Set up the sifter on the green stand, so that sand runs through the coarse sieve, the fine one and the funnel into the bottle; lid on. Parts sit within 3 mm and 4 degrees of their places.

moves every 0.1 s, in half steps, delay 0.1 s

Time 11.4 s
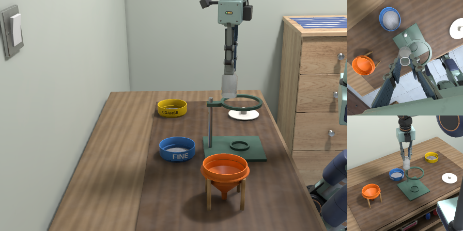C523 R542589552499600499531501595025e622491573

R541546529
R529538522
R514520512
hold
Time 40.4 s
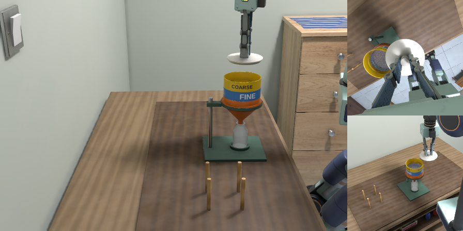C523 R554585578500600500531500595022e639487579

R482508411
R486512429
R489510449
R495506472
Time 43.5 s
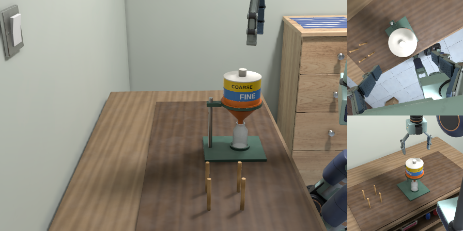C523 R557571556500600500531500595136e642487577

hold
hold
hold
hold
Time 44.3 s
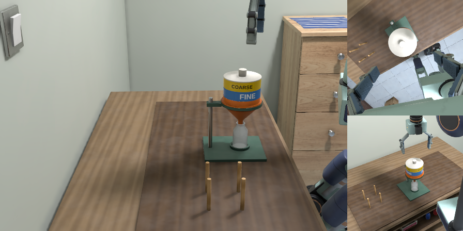C523 R557571556500600500531500595138e642487577

done
